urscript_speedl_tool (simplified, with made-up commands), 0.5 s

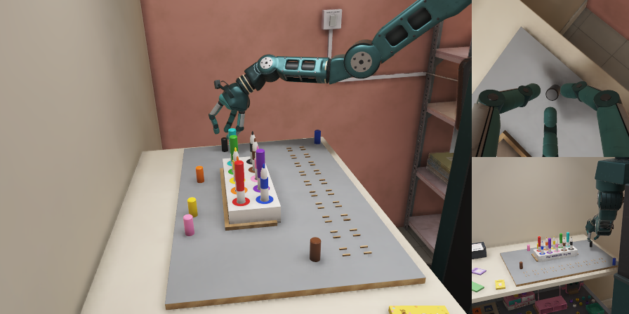R -59 415 1125, -35 93 11, 91 32 26, 32, tips 0 -24 152, 21 12 152, -21 12 152. Camera 498, -2 41 91, 100 6 0

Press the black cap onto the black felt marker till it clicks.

speedl(in_tool([-0.007, 0.009, 0.040, 0.01, 0.01, -0.02]), a=5)
rq_move(200)
set_thumb([0.000, 0.000, 0.000])
set_index([0.000, 0.000, 0.000])
set_middle([0.000, 0.000, 0.000])
